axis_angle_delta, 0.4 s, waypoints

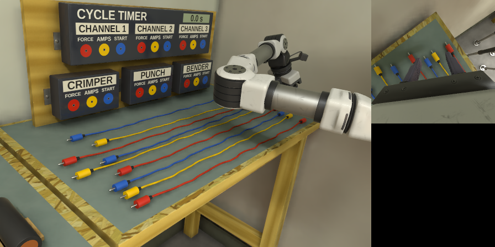R 462 -475 80, -38 -38 -84, -72 69 1, 60. Base. Camera 474 673 378, 29 -88 -38, -93 -35 9

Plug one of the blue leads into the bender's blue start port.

position: 10.2 -8.2 0.3; rotation: -0.49 0.31 0.81 27.8
base: 0.0 0.0 0.0
